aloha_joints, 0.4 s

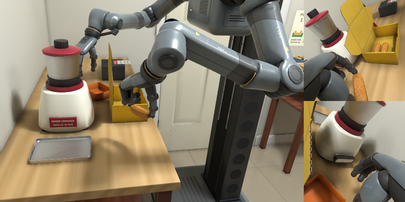R joints 29 44 -46 111 44 -59 14, 551 -77 111, -1 0 -100, 72 69 0, 60, tips 17 9 124, 27 85 125, 6 85 125, -16 85 121. L joints -16 34 16 127 70 -88 -33, 398 327 130, -9 -10 -99, -69 72 -1, 46, tips 17 -4 123, 27 -89 125, 6 -44 68, -13 -41 61. Torso joints 700. Base. Camera 518 987 462, -21 -88 -42, -98 20 5
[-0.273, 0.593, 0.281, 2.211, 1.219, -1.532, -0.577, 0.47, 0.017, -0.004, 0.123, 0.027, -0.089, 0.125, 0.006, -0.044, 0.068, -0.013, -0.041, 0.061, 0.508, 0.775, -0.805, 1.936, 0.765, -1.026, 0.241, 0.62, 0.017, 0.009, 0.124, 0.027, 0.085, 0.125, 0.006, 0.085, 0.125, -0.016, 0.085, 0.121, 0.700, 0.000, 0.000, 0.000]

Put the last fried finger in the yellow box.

[-0.283, 0.592, 0.058, 2.377, 1.159, -1.554, -0.665, 0.32, 0.017, -0.009, 0.124, 0.027, -0.084, 0.126, 0.006, -0.044, 0.068, -0.013, -0.041, 0.061, 0.508, 0.775, -0.805, 1.935, 0.765, -1.025, 0.240, 0.62, 0.017, 0.009, 0.124, 0.027, 0.085, 0.125, 0.006, 0.084, 0.125, -0.016, 0.085, 0.121, 0.700, 0.000, 0.000, 0.000]
